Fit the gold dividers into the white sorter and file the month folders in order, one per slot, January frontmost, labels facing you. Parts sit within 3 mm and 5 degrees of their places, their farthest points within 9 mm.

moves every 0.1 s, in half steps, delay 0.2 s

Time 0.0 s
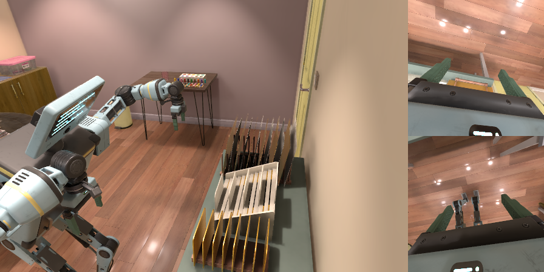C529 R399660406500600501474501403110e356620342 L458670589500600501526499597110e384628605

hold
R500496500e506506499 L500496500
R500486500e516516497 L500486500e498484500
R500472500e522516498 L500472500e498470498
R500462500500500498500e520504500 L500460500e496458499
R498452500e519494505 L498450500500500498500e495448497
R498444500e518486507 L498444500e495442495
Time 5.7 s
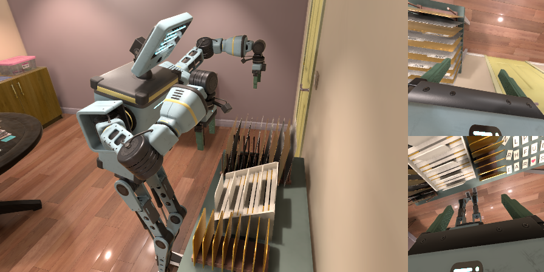C529 R500620455500600501465501406110e452599402 L577630632500600501535499594110e499577649

B518519497
L500498498 B515516497
B512512498
B510509498
B507507499
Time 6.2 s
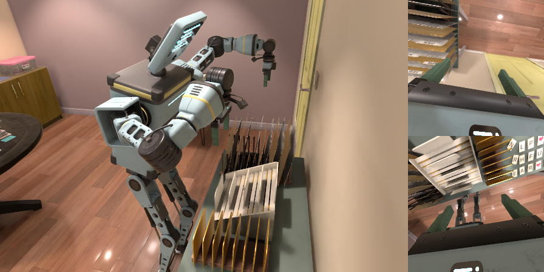C529 R512620461500600501464501407110e464599409 L591630637500600501536499593110e514577654

hold
hold
hold
hold
hold
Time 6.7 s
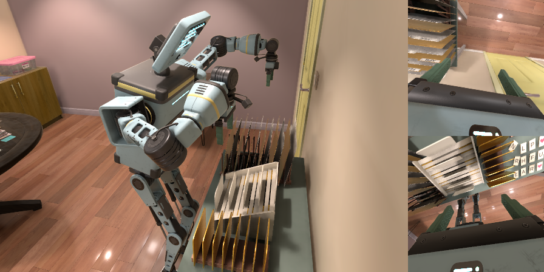C529 R515620462500600501464501407110e468599410 L594630638500600501536499593110e519577656

hold
hold
hold
hold
hold
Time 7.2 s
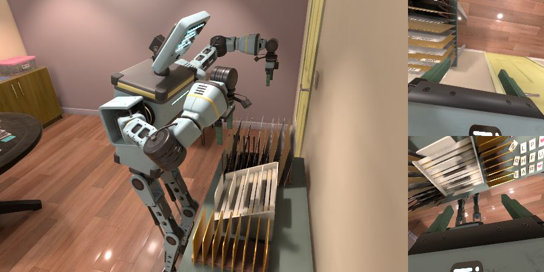C529 R515620462500600501464501407110e468599410 L594630638500600501536499593110e519577656

L498500502
L495500505500498500500
L493500505498496500500
L489500508498494500500
L485500509498494502500
L484502511498492502500e486500511
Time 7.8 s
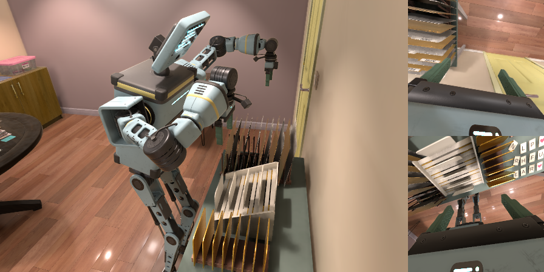C529 R515620462500600501464501407110e468599410 L593630638500600500535500594110e518578657

L482504511496492501500e484500513
L478504512496490501500
L474506511494490503500
L473506509494490503500e479512520
L473510507494488503500e479514520
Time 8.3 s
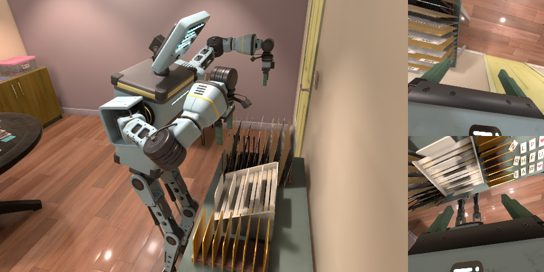C529 R515620462500600501464501407110e468599410 L588631641499600498527503596110e513579661

L470512503493488505500e477518520
L467516500493488505500e481520520
L469516495493490505500e478528522
L468518490491490506500e481526520
L467522484491490508500e485530517
